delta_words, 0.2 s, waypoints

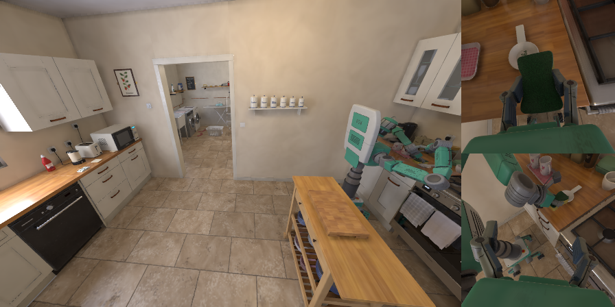R 1776 713 1272, 44 61 66, 64 31 -70, 116. L 1984 907 1415, 72 69 -8, -11 0 -99, 47. Base. Camera 1008, -2 46 89, 100 4 0

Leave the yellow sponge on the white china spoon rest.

R right 0 L right 15 down 3 away 4 cw 2 close 1 B500500500
